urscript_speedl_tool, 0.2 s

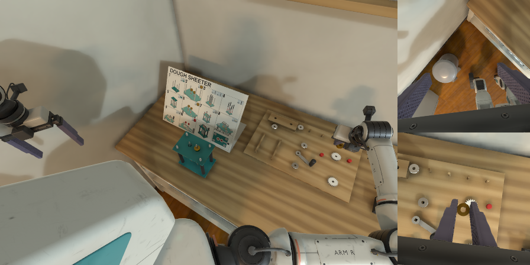R 501 755 399, 22 91 36, 86 -1 -51, 24. L -523 543 322, 0 100 0, 95 0 30, 128. Base. Camera 890, -8 84 54, 100 10 0

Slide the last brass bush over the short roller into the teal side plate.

speedl(in_tool([-0.067, -0.205, -0.119, 0.25, 0.00, -0.63]), a=5) # right
rq_move(254) # right
speedl(in_tool([0.000, 0.000, 0.000, 0.00, 0.00, 0.00]), a=5) # left
rq_move(0) # left
set_base([0.000, 0.000, 0.00])
